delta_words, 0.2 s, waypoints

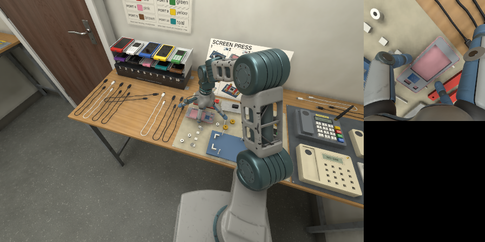R 107 664 548, 0 100 0, 33 0 94, 81, tips 0 -50 158, 124 0 138, 0 50 158, -125 0 138. Base. Camera 691, 0 80 60, 100 0 0

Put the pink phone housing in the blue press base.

R down 8 near 1 tipaway 0 open 1t500500500i501500500m500502500r500500500 B500500500
